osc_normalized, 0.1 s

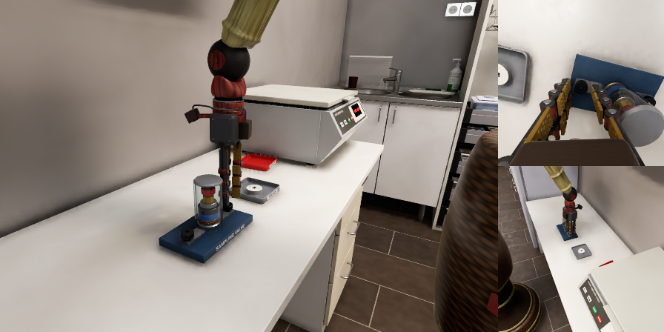R 401 -463 819, 2 1 -100, 61 80 2, 34. Base. Camera 620 134 1112, -39 -86 -34, -91 40 2

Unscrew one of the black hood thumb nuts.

[-0.001, -0.001, -0.034, 0.000, 0.000, 0.000, 0.74, 0.000, 0.000, 0.000]
